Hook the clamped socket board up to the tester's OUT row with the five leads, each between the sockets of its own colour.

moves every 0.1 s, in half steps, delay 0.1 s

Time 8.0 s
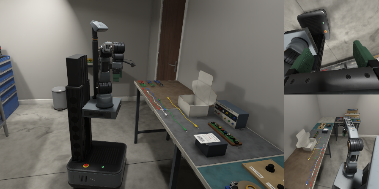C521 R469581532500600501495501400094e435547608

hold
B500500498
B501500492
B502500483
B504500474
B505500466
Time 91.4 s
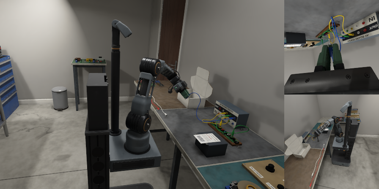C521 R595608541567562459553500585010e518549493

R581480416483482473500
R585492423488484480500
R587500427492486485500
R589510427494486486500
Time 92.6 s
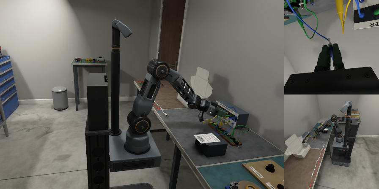C521 R640620494595527483517500598010e532550484

R516562475500492496500
R507552490
R503540495
R500522500
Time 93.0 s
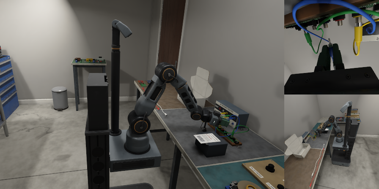C521 R642631491596525487514500599010e540554484

hold
hold
R500500500
R500502500
R501508498499500497500
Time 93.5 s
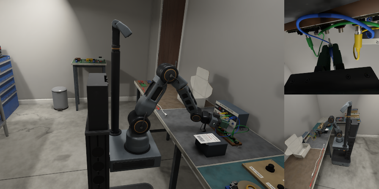C521 R642632491596525487514500599010e541554484

R501514498
R501516498
R500512500
R500508500
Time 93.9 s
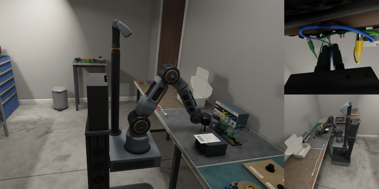C521 R642635491596524487514500599010e543556485

R500508500
R500510500
hold
hold
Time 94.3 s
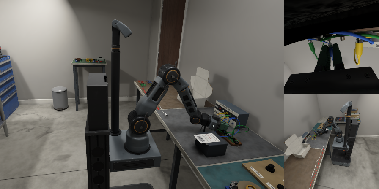C521 R642636491596523487514500599010e544556485

hold
R500508500
R500516500
R502520501
R502522501
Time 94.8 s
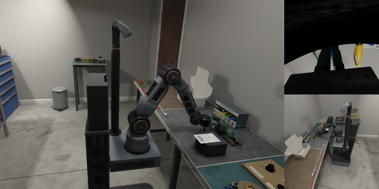C521 R642637491596523486514500599010e545557485

R502526501
R502526501
hold
hold
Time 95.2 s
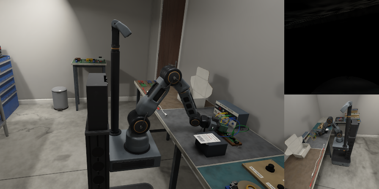C521 R642638491597521486514500599010e547558486

hold
R502512501
R502500501502500505510
R502498501500500504508
hold
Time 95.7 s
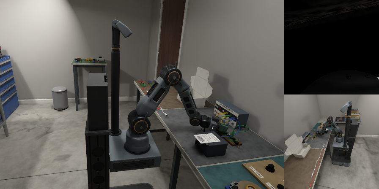C521 R642638491596523486514500599010e546557486

hold
hold
hold
R496498500
R481490501
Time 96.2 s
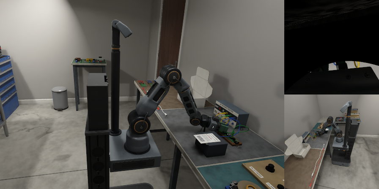C521 R642638491596523486514500599018e546557486

R466478504
R459460505
R456446506501504498506
R450436509500520496500
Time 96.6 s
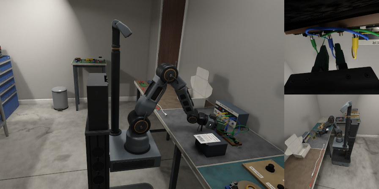C521 R635632491596523486514500599018e535552484

R442436514499540490500
R441450516496560486500
R442466514492574485500
R439478517494580490500
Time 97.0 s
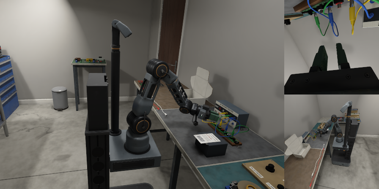C521 R624620494589515456544500590024e529550489

R433484523498582499500
R432492529510582507500
R431500536518580512500
R432504538529576513500
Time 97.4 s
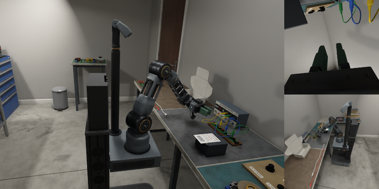C521 R610616499551517416586499552024e535555500

R432506543536574513500
R437510546543570509500
R439514549547568505500
R439514549548568499500
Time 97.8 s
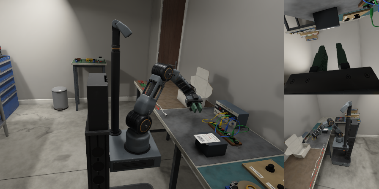C521 R596618508503543410600499503024e538558503

R441512550548566492500
R445512552546566486500
R446512555546568482500
R447510556545566476500
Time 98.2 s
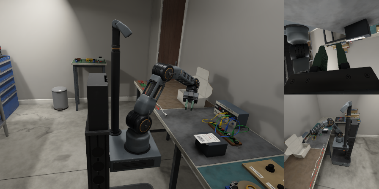C521 R584620519471571436591499458024e536556499

R449510557540566472500
R452508556536568467500
R455508555533568463500
R458508552527570462500
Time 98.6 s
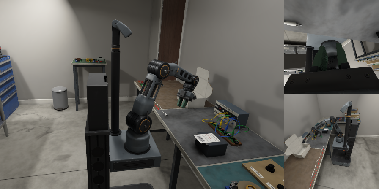C521 R574622530467591473561499421024e526550491

R463508548520570463500
R468508542513574464500
R473506533509574466500
R479508527503576472500
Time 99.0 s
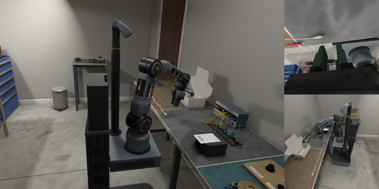C521 R566624539487599497515499401024e515547484

R481508524500576475500
R482510520495578479500
R484510517494580481500
R485510515492580485500
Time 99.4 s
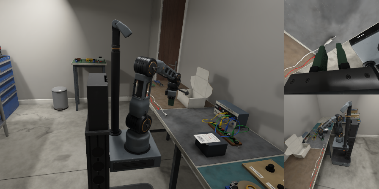C521 R562626544503600498461499408024e512547482

R483508514491580486500
R484510512488580489500
R484512512487580491500
R485518510488572493500
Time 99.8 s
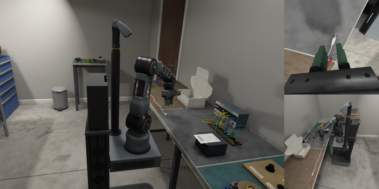C521 R559628547509599486418499443024e514547487

R488524509489558494500
R493532505495536497500
R496534503498516499500
R498522499
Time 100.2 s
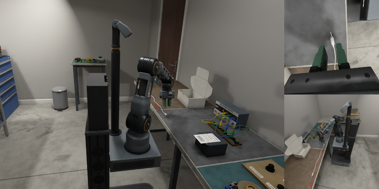C521 R557633548506597477403500476024e517549493

hold
hold
hold
R502516501500498500500
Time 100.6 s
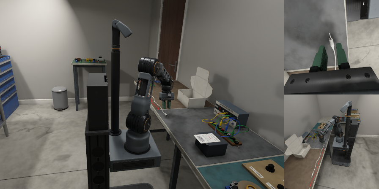C521 R557635548506597477403500476024e517549493

R503534499500496500500
R503544499500494500500
R502542501
R502534501500496500500
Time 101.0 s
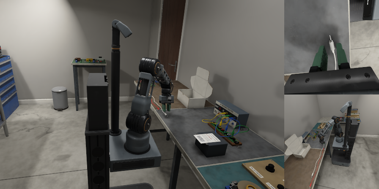C521 R557643548507597477404500473024e519550496

R502526501
R500520500
R498516499
R500510500
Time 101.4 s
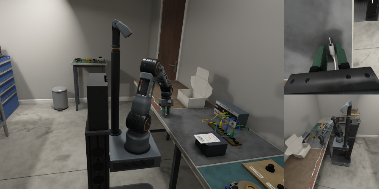C521 R557648548507597477404500472024e520551499

hold
hold
R500498500500500500476
hold
hold
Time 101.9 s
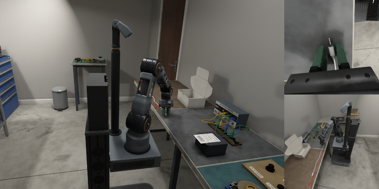C521 R557648548507597477404500472020e520551499

hold
hold
hold
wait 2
R500480500
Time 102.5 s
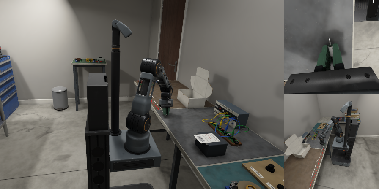C521 R557648548507597477404500472010e520551499

R505460498500498500500
R524446497500488500500
R551446493500474500500
R579456492500458500500
